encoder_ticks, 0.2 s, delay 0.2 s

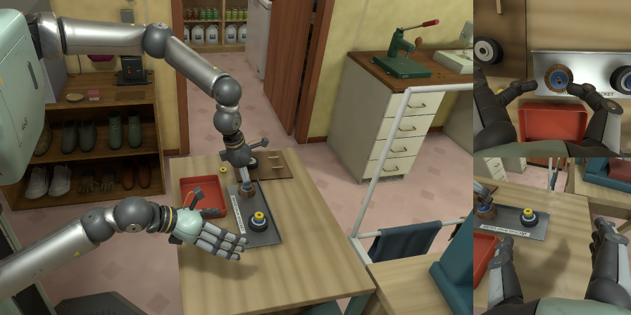R joints -19 6 -22 129 24 -45 68, 524 -145 124, 88 7 -47, 17 -97 17, 126, tips 0 -76 145, 23 74 147, 0 74 147, -23 74 147. L joints 83 18 -99 79 -70 -21 -125, 639 87 77, 30 4 -95, -7 -100 -6, 43, tips 0 31 128, 23 -103 129, 0 -29 131, -23 -103 129. Torso joints 831. Base. Camera 397 -691 769, 20 77 -60, 97 -22 4
1832,2111,1803,3513,2318,1537,2822,126,0,-76,145,23,74,147,0,74,147,-23,74,147,2994,2257,920,2944,1248,1814,620,43,0,31,128,23,-103,129,0,-29,131,-23,-103,129,831,0,0,2048

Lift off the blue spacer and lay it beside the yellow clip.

1832,2111,1803,3513,2317,1537,2823,126,0,-75,145,23,74,147,0,74,147,-23,74,147,2983,2236,914,2916,1265,1812,606,42,0,31,129,23,-103,129,0,-30,131,-23,-103,129,831,0,0,2048
